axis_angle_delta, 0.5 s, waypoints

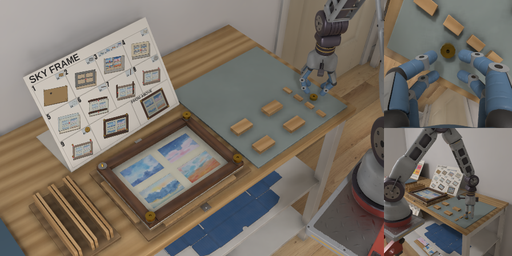R 650 -290 844, 0 0 -100, 89 45 0, 31, tips 19 -23 146, 18 24 147, -18 23 146, -18 -23 147. Base. Camera 155 914 1919, 45 -53 -72, -76 -65 0

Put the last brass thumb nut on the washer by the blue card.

position: 0.0 0.2 -2.0; gripper: 3.1; thumb: 0.0 -0.1 0.1; index: 0.0 0.0 0.0; middle: 0.0 0.0 0.0; ring: 0.0 0.1 0.0
base: 0.0 0.0 0.0
